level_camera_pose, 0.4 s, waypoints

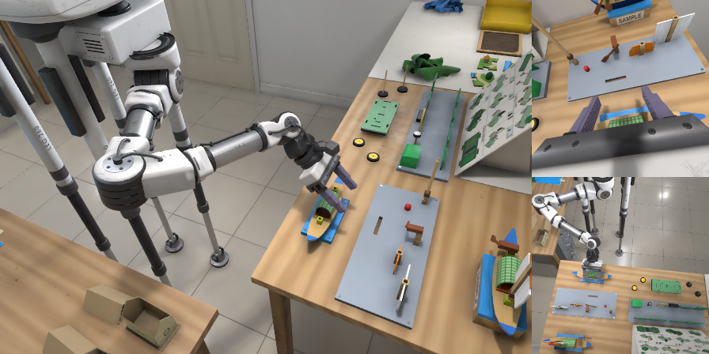R 143 647 609, 63 71 -32, -45 0 -89, 73. Base. Camera 744, -5 68 73, 100 8 0
R536662402563571468455500411073 B500500500

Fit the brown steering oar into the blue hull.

R571661383564569466455497411027
